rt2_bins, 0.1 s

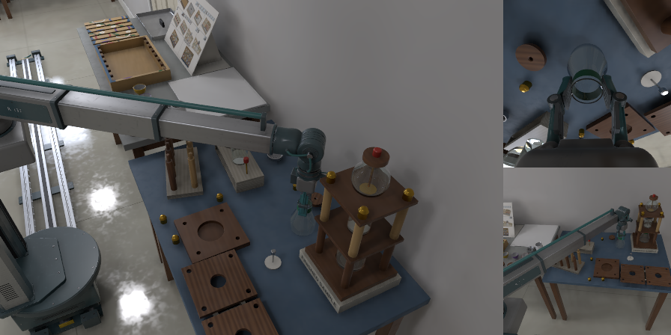R 825 -652 99, 0 1 -100, -71 -71 0, 43. Camera 297 -1339 1011, 34 66 -67, 89 -46 -1

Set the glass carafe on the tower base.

0 124 130 134 128 128 128 155
